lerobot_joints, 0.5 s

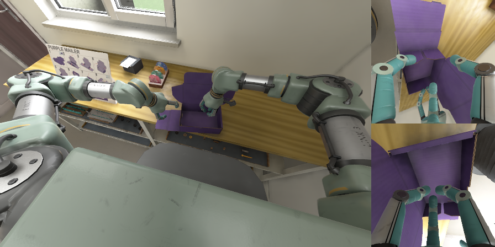R joints 83 14 -101 90 103 -83 -47, 512 6 115, 9 11 -99, -86 51 -2, 12, tips 0 -14 147, 12 7 147, -12 7 147. L joints 70 59 -90 135 66 -81 -27, 448 209 154, 48 -19 -86, 64 74 19, 74, tips 0 45 147, 39 -22 146, -39 -22 146. Torso joints 421. Base. Head 15 59. Camera 91 20 660, 49 13 -86, 26 -97 0
{"right_j1.pos": 83.0, "right_j2.pos": 14.3, "right_j3.pos": -100.9, "right_j4.pos": 90.3, "right_j5.pos": 102.9, "right_j6.pos": -83.2, "right_j7.pos": -47.2, "right_grip.pos": 9, "right_thumb_x.pos": 0.0, "right_thumb_y.pos": -14.4, "right_thumb_z.pos": 146.7, "right_index_x.pos": 12.1, "right_index_y.pos": 6.8, "right_index_z.pos": 146.8, "right_middle_x.pos": -12.2, "right_middle_y.pos": 7.1, "right_middle_z.pos": 146.6, "left_j1.pos": 69.6, "left_j2.pos": 59.2, "left_j3.pos": -89.7, "left_j4.pos": 135.2, "left_j5.pos": 66.3, "left_j6.pos": -81.2, "left_j7.pos": -27.3, "left_grip.pos": 52, "left_thumb_x.pos": 0.0, "left_thumb_y.pos": 44.6, "left_thumb_z.pos": 146.7, "left_index_x.pos": 38.7, "left_index_y.pos": -22.3, "left_index_z.pos": 146.3, "left_middle_x.pos": -39.1, "left_middle_y.pos": -22.4, "left_middle_z.pos": 146.5, "t1.pos": 420.5, "forward.pos": 0.0, "left.pos": 0.0, "turn_left.pos": 0.0, "pan.pos": 15.0, "tilt.pos": 59.1}

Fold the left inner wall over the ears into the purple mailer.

{"right_j1.pos": 73.6, "right_j2.pos": 12.1, "right_j3.pos": -101.4, "right_j4.pos": 80.2, "right_j5.pos": 95.0, "right_j6.pos": -78.0, "right_j7.pos": -55.6, "right_grip.pos": 9, "right_thumb_x.pos": 0.0, "right_thumb_y.pos": -14.6, "right_thumb_z.pos": 146.8, "right_index_x.pos": 12.9, "right_index_y.pos": 6.8, "right_index_z.pos": 146.8, "right_middle_x.pos": -12.1, "right_middle_y.pos": 7.0, "right_middle_z.pos": 146.6, "left_j1.pos": 69.6, "left_j2.pos": 59.2, "left_j3.pos": -89.7, "left_j4.pos": 135.2, "left_j5.pos": 66.4, "left_j6.pos": -81.2, "left_j7.pos": -27.4, "left_grip.pos": 52, "left_thumb_x.pos": 0.0, "left_thumb_y.pos": 44.7, "left_thumb_z.pos": 146.7, "left_index_x.pos": 38.3, "left_index_y.pos": -22.2, "left_index_z.pos": 146.2, "left_middle_x.pos": -39.5, "left_middle_y.pos": -22.5, "left_middle_z.pos": 146.5, "t1.pos": 420.5, "forward.pos": 0.0, "left.pos": 0.0, "turn_left.pos": 0.0, "pan.pos": 14.9, "tilt.pos": 59.1}
